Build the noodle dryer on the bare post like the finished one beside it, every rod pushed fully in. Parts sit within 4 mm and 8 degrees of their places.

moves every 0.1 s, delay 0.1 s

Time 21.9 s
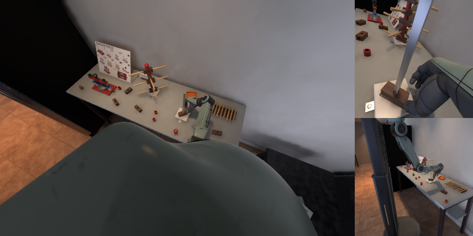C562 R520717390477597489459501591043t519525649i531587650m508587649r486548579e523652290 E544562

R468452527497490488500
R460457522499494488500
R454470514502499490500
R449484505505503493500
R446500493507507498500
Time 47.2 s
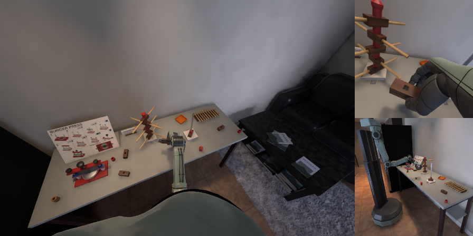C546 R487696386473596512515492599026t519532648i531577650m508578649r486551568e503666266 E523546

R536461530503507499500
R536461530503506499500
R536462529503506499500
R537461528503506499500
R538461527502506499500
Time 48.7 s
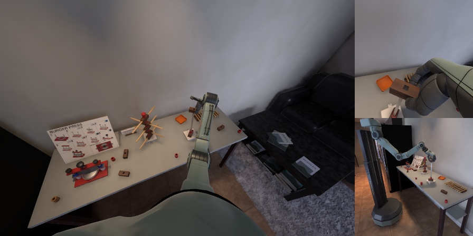C546 R538656423473596511539500592026t519532648i531577650m508578649r486552567e524639312 E523546

hold
hold
Rt504521494i498488496
hold
R500502499500501500500
R499506500500502501500
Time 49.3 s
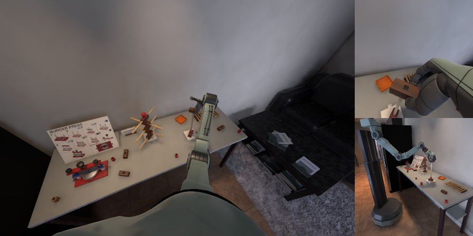C546 R538656423473596512539500592026t520531648i531577650m508577649r486552567e523639312 E523546

R499510500500503501500
R500511500
R500511500
R500511500
R500509500
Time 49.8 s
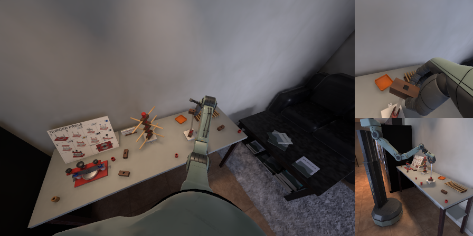C546 R538661423473595512542500591026t520532648i531577650m508577649r486552567e523641310 E523546

hold
hold
hold
hold
R500513499
R501528499
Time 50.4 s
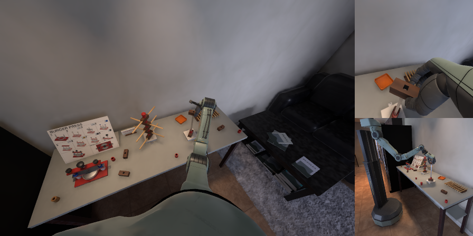C546 R538664423473595513542500591026t520532648i531577650m508577649r486552567e522642309 E523546

R501541500501500501500
R500549500
R500554499500500500500
R500554499
R500555499
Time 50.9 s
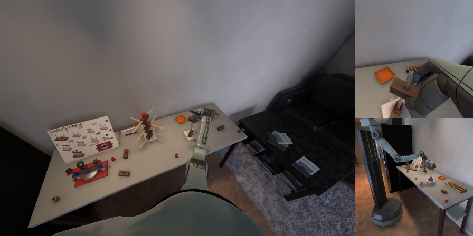C546 R538686423472595512542500591026t521532648i531577650m508577649r486552567e521646305 E523546

R500554499t501516496i498491497m500493497
R500546499t500505499i499497499m500498499
R501537499t500499500i501500500m500501500
R501525499i501500500
R500516499t500499500i500501500m500501500
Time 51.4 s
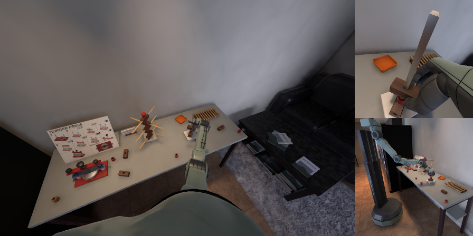C546 R538712423472595512542501591029t520531648i531578650m508578649r486552567e521646305 E523546

R500507500m500501500
R500502500t500497500i499503500m500503500
Rt500494500i500508500m500507500r500498504
Rt499494500r500497507
Rt499498500i500505500r500497508
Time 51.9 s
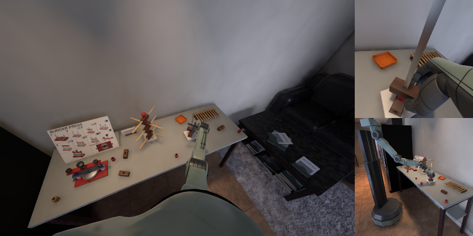C546 R538717423472595513542500591039t520526648i531584650m508584650r486551569e521646305 E523546

Ri500501500r500499507
Rr500500505
R499499500t500501500r500500504
hold
hold
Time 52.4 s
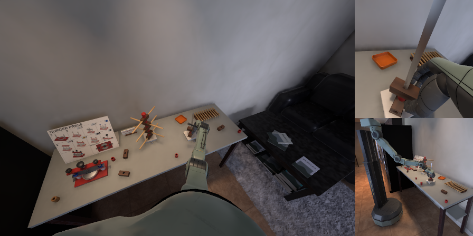C546 R538716423472595513542500591043t520525648i531587650m508586650r486549578e521646305 E523546

hold
R508494497m500501500
R515487494501499500500
R516481492503498500500
R514478491504496501500
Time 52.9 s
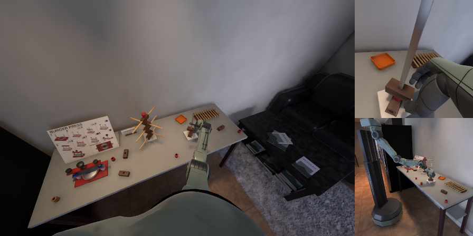C546 R542711421472595514541498591043t520525648i531587650m508587650r486549579e523648302 E523546

R506481487504493502500
R497487481504490503500
R488496471502487504500
R482503461500484506500
R476510456498481506500
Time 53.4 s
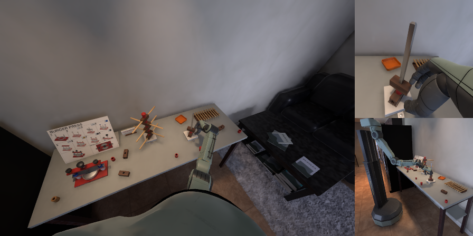C546 R539706407464592513521495598043t520525648i531587650m508587650r486549579e524655291 E523546

R473514456497480505500
R470518457497480505500
R469520458497481505500
R468521459497481505500
R468522460497481505500
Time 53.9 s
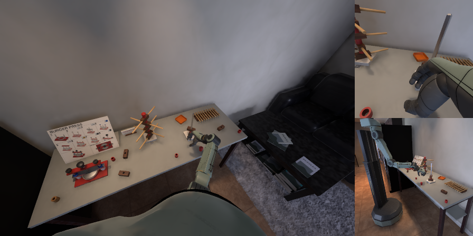C546 R522715383455589494485499599043t520525648i531587650m508587650r486549579e520661280 E523546

R469522465497483504500
R473521472498486504500
R480519484499492503500
R487516493499497501500
R494509498
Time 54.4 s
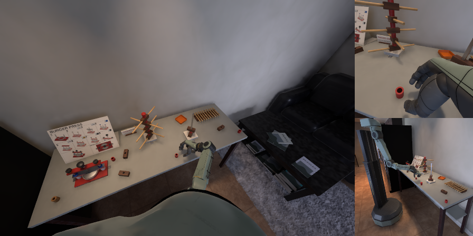C546 R510725371453587483466500594043t520525648i531587650m508587650r486549579e518662276 E523546

hold
hold
hold
R491506502
R483514504
R480518502500499501500
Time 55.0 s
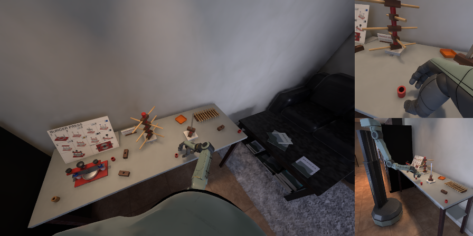C546 R508727371453587482465501594043t520525648i531587650m508587650r486549579e517663276 E523546

R481518500t500501500i500497500m500499500
R484515497501500500500t500504500i500494499m500495500
R488512496i500494499
R494507497t500504500i500494500m500495500
Rt500503500m500495500
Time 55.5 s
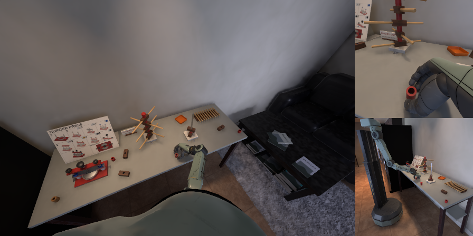C546 R498736370453586482464500593035t520528648i531582650m508584650r486549579e514663276 E523546

Rt499503500i500496500m500495500
Rt499504500i499495500m500495500
Rt500504500i500495500m500495500
Rt500504500i500495500m500495500
Rt500499500i500499500m500498500
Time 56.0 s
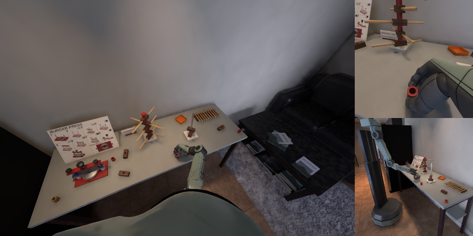C546 R498736370453587482465500594024t519533649i531575650m508576650r486549579e514663276 E523546

Rt500505499i499498499m500499499
Rt501510497i499496498m500497498r500500497
Rt501514497i499494498m500496498r500500496
R501498500m500495498
R504488503r500500497
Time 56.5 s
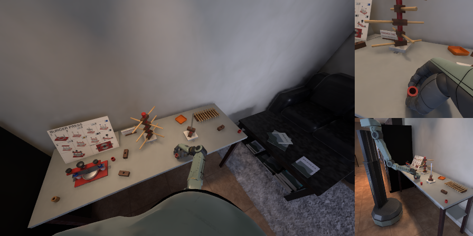C546 R498737370453587482465500594021t519534648i531574650m508575649r486549577e514663276 E523546

R509476508501501499500m500494498r500500497
R513462516503501498500r500500497
R514452522505501497500r500501497
R515447525506502497500r500501497
R514446526505503497500
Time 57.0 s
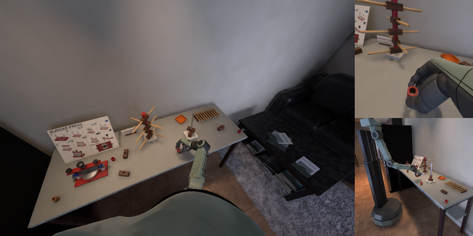C546 R503721377456589487466497594021t519535648i531574650m508575650r486549572e515663277 E523546

R514446526505503497500r500501497
R514447526505504497500
R516447527505505497500
R517447528504506498500r500502498
R518449528503507499500
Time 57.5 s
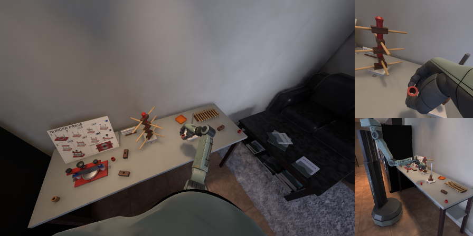C546 R512691392461592499473489596021t519535648i531574650m508575650r486550569e518659285 E523546

R519450530502507499500
R519451531501508500500
R521453533500509501500
R523459535497511503500
R524465537494512504500
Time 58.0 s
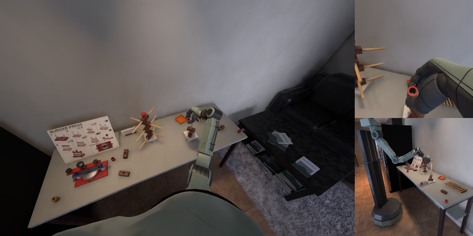C546 R523664409462592508487487598021t519535648i531574650m508575650r486552567e525648301 E523546

R520478532493511504500
R516491526492509504500
R510503516494506503500
R504508507497503501500
R501508501
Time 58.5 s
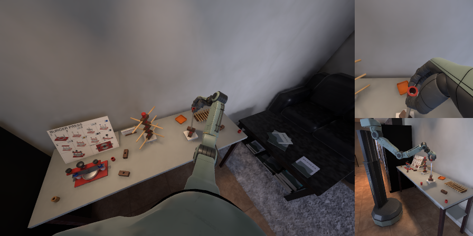C546 R533654424456590503505499600021t519535648i531574650m508575650r486552567e531632316 E523546

hold
hold
hold
R500505501501500502500
R500510501501500503500
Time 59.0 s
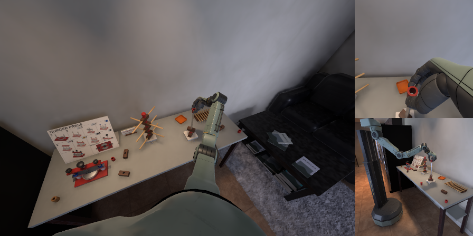C546 R533656425455589503506500600021t519535648i531574650m508575650r486552567e532632316 E523546

R500512500
R500512500
R500512500
R500511501
R500507500
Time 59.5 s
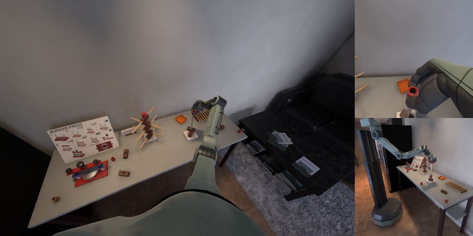C546 R533662425453588503506500600021t519535648i531574650m508575650r486552567e531634315 E523546

hold
hold
R500514500
R500531500
R500545500
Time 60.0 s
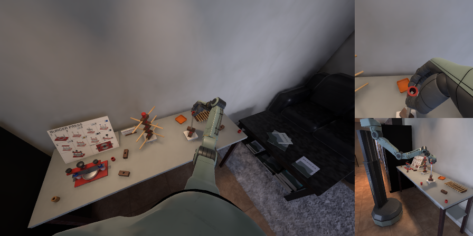C546 R533666425453588503506499600021t519535648i531574650m508575650r486552567e531634314 E523546

R500553501
R500556500
R500555500t501509498i499495499m499495499
R500548500t500504499i500498499m500498499
R500539500t500499500i500501500m500501500
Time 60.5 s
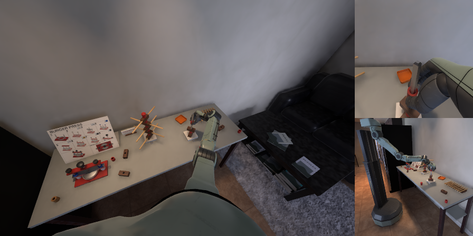C546 R533694425453588503505500600021t519535648i531574650m508575650r486552567e531635314 E523546

R501529500
R501519501t500499500i500501500m500501500
R500511500i500501500m500501500
R500504500t500497500i500503500m500503500
Rt500494500i500508500m500507500r500499503
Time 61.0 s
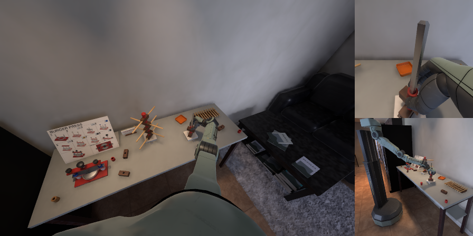C546 R533708425453588503506500600025t519533649i531576650m508577650r486552567e533629318 E523546

Rt500494500i500508500m500507500r500497507
Rt500497500r500497508
Ri500503500r500498508
R505496499r500499506
R515489498
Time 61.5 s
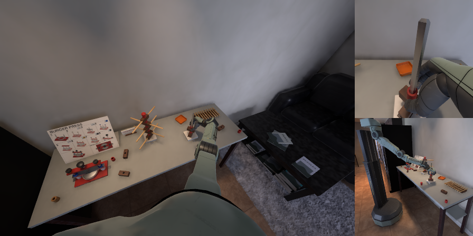C546 R533709425453588503506499600038t519527649i531585650m508585650r486549575e533629318 E523546

R521485494500501501500r500500502
R523484487500503502500
R517488480500503502500
R509491477500503501500
R501494476499503500500
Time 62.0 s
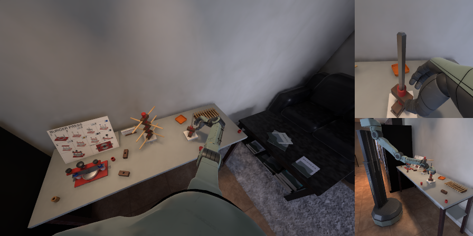C546 R542702420452588505509499600039t519527649i531585650m508585650r486549579e535636310 E523546

R493497474498502498500
R486499472498500496500
R479500470498499495500
R471501468498498493500
R465502467498497491500
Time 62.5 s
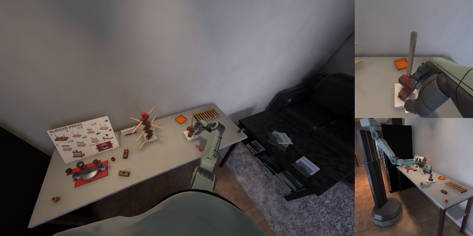C546 R536700403459591504512501599039t519527649i531585650m508585650r486549579e524655290 E523546

R460502465498496490500
R456500464498495489500
R453498464498494489500
R452496464499494489500
R451495464499493490500
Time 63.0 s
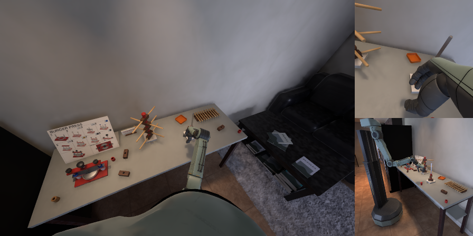C546 R517700386476597500506502600039t519527649i531585650m508585650r486549579e512664274 E523546

R451493465500493491500
R451492465500493492500
R453491465500493492500
R458490468501494493500
R465491471501494495500
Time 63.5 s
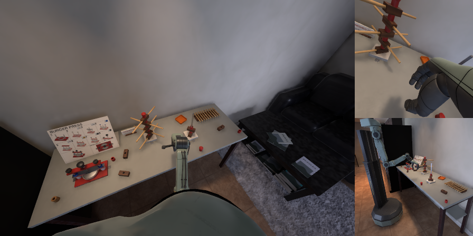C546 R489695365496600499494500600039t519527649i531585650m508585650r486549579e502669253 E523546

R476493478
R485494486500498499500
R493497494
hold
hold
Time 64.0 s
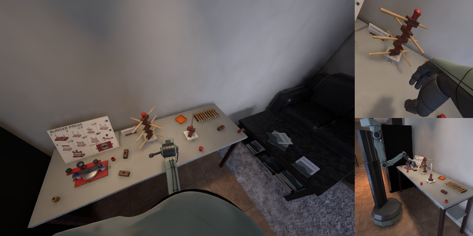C546 R480692356500600501489499599039t519527649i531585650m508585650r486549579e502669249 E523546

hold
B501500501
B509500504
B520500509
B525500511
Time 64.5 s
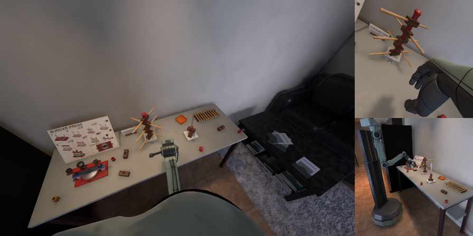C545 R480692357500600501489499599039t519527649i531585650m508585650r486549579e503669252 E523546

B521500509
B509500506
B501500510
B498500520
B499500533
